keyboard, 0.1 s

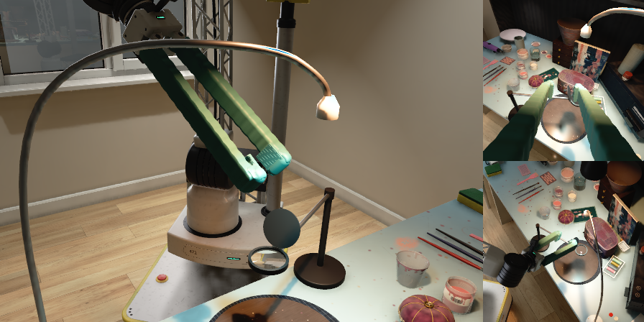R 39 253 581, 64 64 -43, -55 -1 -83, 55. Camera 558, 1 39 92, 100 -3 0

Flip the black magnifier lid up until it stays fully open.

> a9 r8 w6 z40
